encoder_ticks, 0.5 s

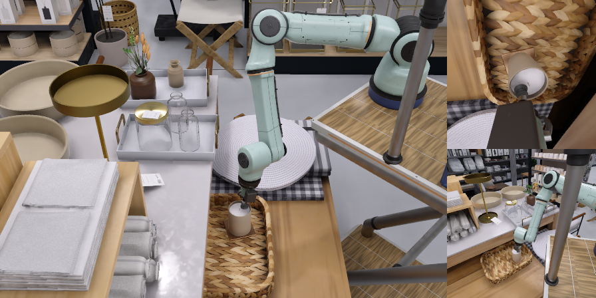R joints -43 79 29 110 -122 29 15, 433 444 117, 4 16 -99, 42 89 16, 0. Camera -326 1219 1276, 56 -52 -65, -68 -73 -1
1563,2946,2381,3296,657,2374,2224,0

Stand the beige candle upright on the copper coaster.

1563,2955,2380,3289,653,2374,2224,40
